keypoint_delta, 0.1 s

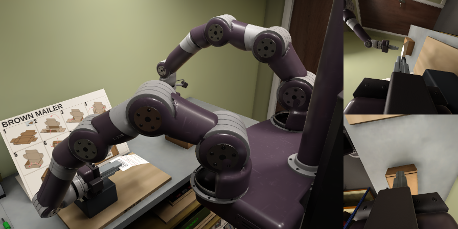R -25 530 1001, 1 100 2, -75 -1 66, 0. L -194 535 687, 69 3 72, -2 100 -3, 0. Base. Camera 682, -1 46 89, 100 3 0

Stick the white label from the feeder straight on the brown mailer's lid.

R500500501504501497497501503 L500500501500496500500505500 B491462501
